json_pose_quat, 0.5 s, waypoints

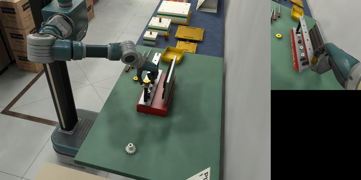R 540 -228 196, 1 0 -100, 65 76 1, 38, tips 15 21 124, 23 73 126, 7 73 125, -10 40 66, -21 39 59. Base. Camera 733 -1131 918, -20 74 -65, 96 27 1
{"arm": {"position": [0.540, -0.228, 0.196], "rotation": [0.006, 0.349, 0.937, 0.001], "gripper": 0.038, "thumb": [0.015, 0.021, 0.124], "index": [0.023, 0.073, 0.126], "middle": [0.007, 0.073, 0.125], "ring": [-0.010, 0.040, 0.066], "little": [-0.021, 0.039, 0.059]}, "base": [0.000, 0.000, 0.000]}

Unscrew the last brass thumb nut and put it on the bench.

{"arm": {"position": [0.539, -0.229, 0.196], "rotation": [0.007, 0.335, 0.942, -0.001], "gripper": 0.024, "thumb": [0.015, 0.027, 0.124], "index": [0.023, 0.064, 0.126], "middle": [0.006, 0.065, 0.125], "little": [-0.021, 0.039, 0.060]}}
